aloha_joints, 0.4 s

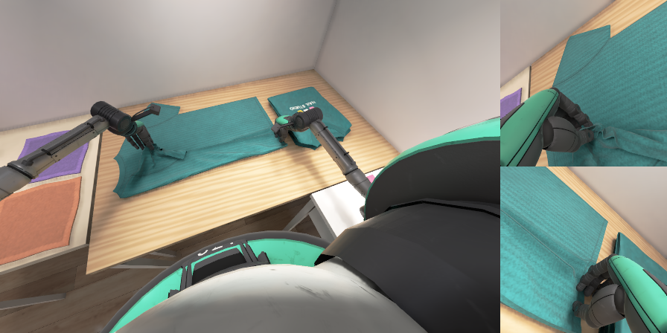R joints 6 29 -4 97 25 -60 7, 500 -320 18, 0 0 -100, 100 1 0, 15, tips 15 32 124, 21 62 125, 4 62 125, -13 63 122, -27 64 109. L joints 64 36 -77 74 45 -62 56, 595 191 59, -15 -3 -99, -97 -18 15, 0, tips 16 -39 125, 21 -54 126, 3 -48 126, -13 -47 122, -28 -49 109. Torso joints 331. Base. Head -20 56. Camera 86 -24 573, 49 -19 -85, -34 -94 2
[1.116, 0.620, -1.343, 1.294, 0.786, -1.084, 0.980, 0.00, 0.016, -0.039, 0.125, 0.021, -0.054, 0.126, 0.003, -0.048, 0.126, -0.013, -0.047, 0.122, -0.028, -0.049, 0.109, 0.099, 0.508, -0.071, 1.688, 0.436, -1.046, 0.130, 0.15, 0.015, 0.032, 0.124, 0.021, 0.062, 0.125, 0.004, 0.062, 0.125, -0.013, 0.063, 0.122, -0.027, 0.064, 0.109, 0.331, 0.000, 0.000, 0.000, -0.349, 0.978]

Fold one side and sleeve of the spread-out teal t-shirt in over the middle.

[1.117, 0.615, -1.340, 1.299, 0.795, -1.099, 0.981, 0.00, 0.017, -0.061, 0.117, 0.020, -0.041, 0.121, 0.004, -0.042, 0.123, -0.013, -0.048, 0.122, -0.027, -0.049, 0.109, 0.039, 0.516, -0.053, 1.743, 0.435, -1.048, 0.143, 0.17, 0.015, 0.032, 0.124, 0.020, 0.061, 0.125, 0.004, 0.062, 0.125, -0.013, 0.063, 0.122, -0.027, 0.064, 0.109, 0.331, 0.000, 0.000, 0.000, -0.349, 0.978]
